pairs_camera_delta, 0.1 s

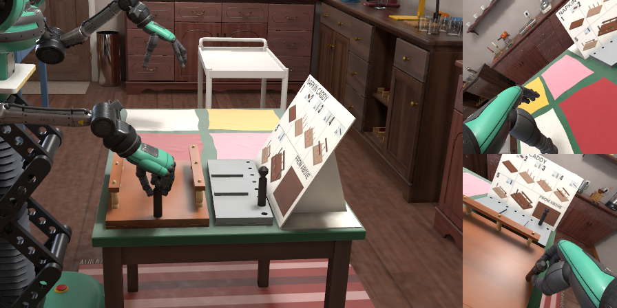R -164 82 1390, -4 83 55, 99 -3 11, 9, tips 15 30 124, 15 62 126, 7 45 63, -11 43 55, -22 42 50. L -212 -282 1957, -3 94 34, -99 1 -12, 96, tips 15 12 123, 21 -106 124, 4 -106 125, -13 -107 122, -28 -104 102. Base. Camera 1406, 3 -94 -34

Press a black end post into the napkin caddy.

R: position x=+0 y=+0 z=+1 grip=+3 thumb thumb_x=+0 thumb_y=-3 thumb_z=+0 index index_x=+0 index_y=+2 index_z=+0 ring ring_x=+0 ring_y=+0 ring_z=+0 little little_x=+1 little_y=+0 little_z=+0 | L: position x=+0 y=+0 z=+0 | base forward=+0 left=+0 turn_left=+0.0
